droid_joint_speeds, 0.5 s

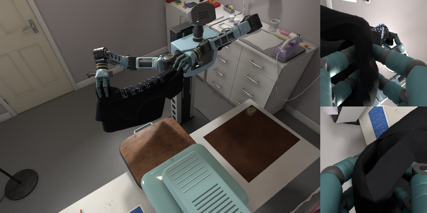R joints 102 137 -52 92 -82 86 -16, 149 -714 1241, 69 -38 -62, -54 30 -79, 1, tips 18 -5 132, 19 12 132, -19 10 132, -19 -6 132. L joints 134 2 -91 117 24 -22 -68, 212 -287 1254, 6 -98 -19, 1 -19 98, 1, tips 18 0 128, 19 -16 129, -19 -18 130, -19 0 128. Torso joints 695. Camera 995 -825 1991, -59 31 -74, 53 85 -7

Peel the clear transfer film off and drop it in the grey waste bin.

[0.42, 0.08, -0.06, 0.18, -0.31, 0.20, 0.04, 1.00, 0.000, 0.000, 0.000, 0.000, 0.000, 0.000, 0.000, 0.000, 0.000, 0.000, 0.000, 0.000, -0.21, -0.10, -0.02, 0.12, -0.21, -0.24, 0.02, 1.00, 0.000, 0.000, 0.000, 0.000, 0.000, 0.000, 0.000, 0.000, 0.000, 0.000, 0.000, 0.000, -0.002]
